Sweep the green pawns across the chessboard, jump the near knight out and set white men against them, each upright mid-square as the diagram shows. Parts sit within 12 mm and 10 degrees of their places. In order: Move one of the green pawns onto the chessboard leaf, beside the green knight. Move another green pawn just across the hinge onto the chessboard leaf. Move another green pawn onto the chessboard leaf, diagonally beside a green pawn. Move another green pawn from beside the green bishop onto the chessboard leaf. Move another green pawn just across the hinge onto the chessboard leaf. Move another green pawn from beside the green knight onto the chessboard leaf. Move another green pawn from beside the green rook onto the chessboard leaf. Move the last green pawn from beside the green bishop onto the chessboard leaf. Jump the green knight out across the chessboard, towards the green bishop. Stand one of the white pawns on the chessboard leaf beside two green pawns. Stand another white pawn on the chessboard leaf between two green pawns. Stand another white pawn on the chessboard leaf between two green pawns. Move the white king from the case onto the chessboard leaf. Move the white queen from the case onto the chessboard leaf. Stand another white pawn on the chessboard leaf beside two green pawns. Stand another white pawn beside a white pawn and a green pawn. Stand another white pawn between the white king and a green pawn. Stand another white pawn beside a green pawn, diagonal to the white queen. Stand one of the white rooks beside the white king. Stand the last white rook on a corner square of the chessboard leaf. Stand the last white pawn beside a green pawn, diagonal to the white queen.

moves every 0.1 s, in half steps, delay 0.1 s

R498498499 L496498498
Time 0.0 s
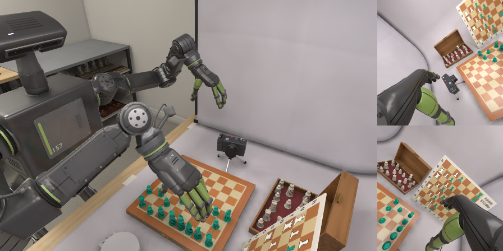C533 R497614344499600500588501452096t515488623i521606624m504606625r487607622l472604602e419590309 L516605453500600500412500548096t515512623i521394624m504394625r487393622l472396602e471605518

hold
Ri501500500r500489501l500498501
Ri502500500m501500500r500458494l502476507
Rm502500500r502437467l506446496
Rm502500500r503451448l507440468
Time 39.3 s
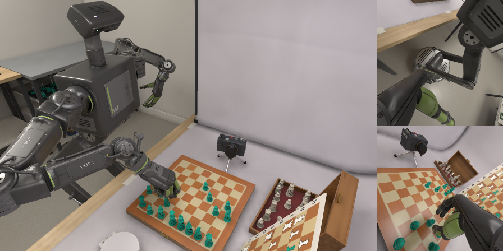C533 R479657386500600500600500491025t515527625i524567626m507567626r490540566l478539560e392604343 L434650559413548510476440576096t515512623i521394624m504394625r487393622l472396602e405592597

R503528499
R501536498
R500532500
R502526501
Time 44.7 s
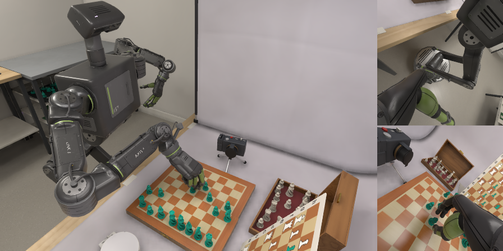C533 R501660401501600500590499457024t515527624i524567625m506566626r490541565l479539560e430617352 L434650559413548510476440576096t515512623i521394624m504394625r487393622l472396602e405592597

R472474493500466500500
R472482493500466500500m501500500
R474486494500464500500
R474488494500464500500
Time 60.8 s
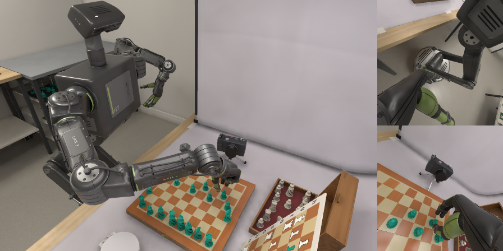C533 R525655394500600500567500574022t515528625i524565626m507566626r490540566l479539560e440611355 L434650559413548510476440576096t515512623i521394624m504394625r487393622l472396602e405592597

R403462509500494500500e426478460
R398476509502494501500e422480465
R395484507501494503500t500499500e419486470
R395490507501494503500e415488475
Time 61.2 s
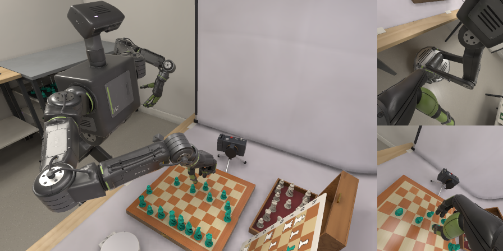C533 R504648396501600500564500577024t515527625i524566626m507567626r490540566l479539560e424606347 L434650559413548510476440576096t515512623i521394624m504394625r487393622l472396602e405592597

R394496509502494501500
R396502510502494501500
R394510509501492503500
R398520509501492503500
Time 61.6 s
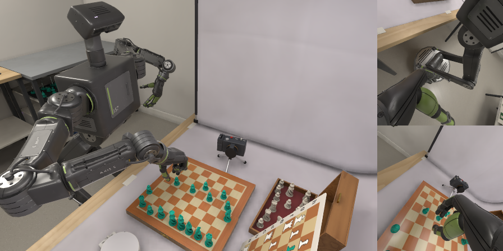C533 R481647398501600500561500579025t515527625i524566626m507567626r490540566l479539560e405604343 L434650559413548510476440576096t515512623i521394624m504394625r487393622l472396602e405592597

R407528509
R429534506499496502500
R456540503
R479532501502498501500
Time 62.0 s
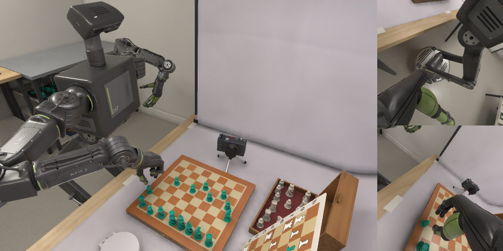C533 R463653400500600499558500582025t515527625i524566626m507567626r490540566l479539560e387600343 L434650559413548510476440576096t515512623i521394624m504394625r487393622l472396602e405592597

R494516499
hold
hold
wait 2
R503514499
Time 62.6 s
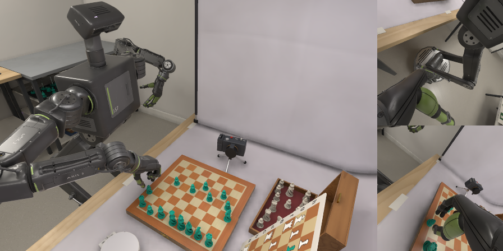C533 R461656400500600500557500582025t515527625i524566626m507567626r490540566l479539560e384600343 L434650559413548510476440576096t515512623i521394624m504394625r487393622l472396602e405592597

R503528499
R503534499
R503534499
R503526499
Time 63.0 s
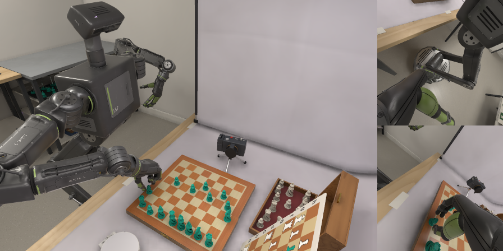C533 R462661400500600500557500582025t515527625i524566626m507567626r490540566l479539560e385601343 L434650559413548510476440576096t515512623i521394624m504394625r487393622l472396602e405592597

R501518498
R501510498
R502504501
hold
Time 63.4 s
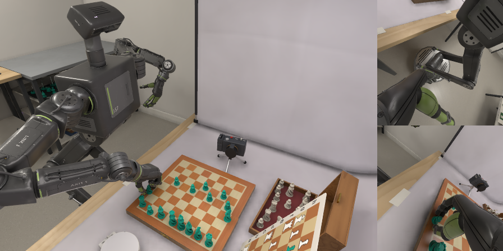C533 R462666400500600500558500582025t515527625i524566626m507567626r490540566l479539560e386603343 L434650559413548510476440576096t515512623i521394624m504394625r487393622l472396602e405592597

Rt500506500i500493500m500494500
hold
Rt500506500i500493500m500494500
Rt500505500i500493500m500494500
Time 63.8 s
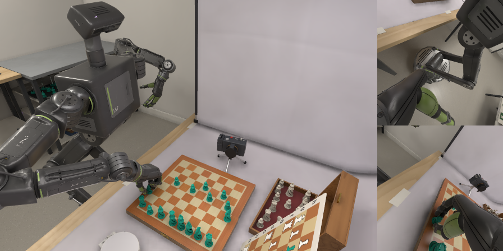C533 R462666400500600500557500582016t515531625i524561626m507562626r490540566l479539560e386603343 L434650559413548510476440576096t515512623i521394624m504394625r487393622l472396602e405592597

Rt500505500i500493500m500494500
Rt500502499i499497499m499498499
R501500498t501507498i499497498m499497498r500500499l500501499
Rt501510497i499497498r500500497l501500497
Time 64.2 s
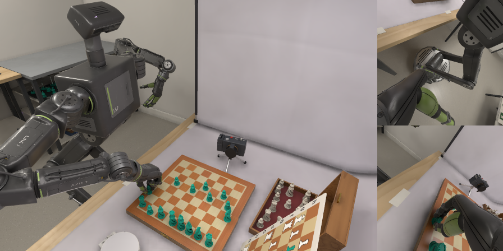C533 R462666400500600500557500582010t515532625i524556627m507558626r490540566l479539560e386603343 L434650559413548510476440576096t515512623i521394624m504394625r487393622l472396602e405592597

R501498498t501510497i499495498m500496498l501500497
R503488499r500500497l501500497
R504474502499498502500r500500497l501500497
R511460510499494502500
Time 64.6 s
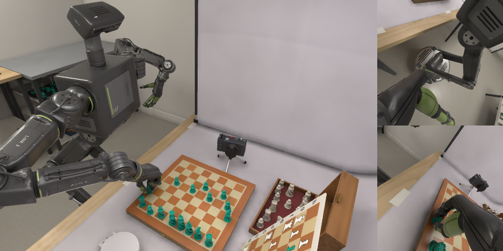C533 R462665400500600500557500582008t515534624i524557626m506558626r490540563l479539556e385602343 L434650559413548510476440576096t515512623i521394624m504394625r487393622l472396602e405592597

R524454520500490500500r500500497l500501498
R545458535500482500500e571508494
R560470546500476500500e600518499
R564488551500474500500r500501499l500501499
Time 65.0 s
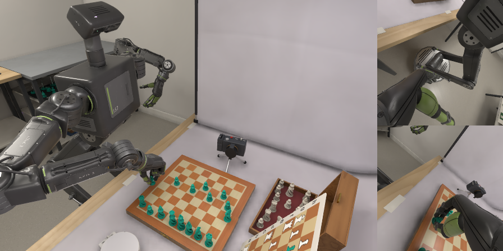C533 R467656404500600500551500586008t515534624i524557626m506558626r490540559l479540554e394603342 L434650559413548510476440576096t515512623i521394624m504394625r487393622l472396602e405592597

R557504547500476500500
R540518532500484500500
R522526519500492500500r499501499
R508520506500496500500
